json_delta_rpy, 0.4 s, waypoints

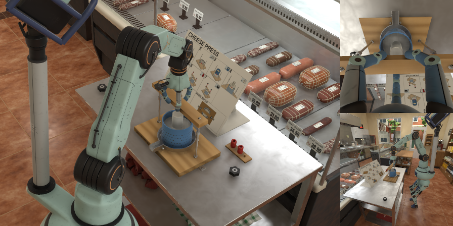R 481 105 222, 2 1 -100, 72 70 2, 53, tips 0 -33 146, 28 13 145, -33 19 147. Base. Camera -681 -740 1388, 61 46 -65, 63 -78 4

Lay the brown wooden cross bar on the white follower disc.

{"arm": {"position": {"x": 0.1, "y": 0.0, "z": -9.1}, "rotation": {"roll": 0.0, "pitch": -0.1, "yaw": 0.0}, "grip": 0.26, "thumb": {"thumb_x": 0.0, "thumb_y": 3.3, "thumb_z": -1.0}, "index": {"index_x": -7.0, "index_y": 2.0, "index_z": -1.0}, "middle": {"middle_x": 11.0, "middle_y": -8.0, "middle_z": -3.0}}}
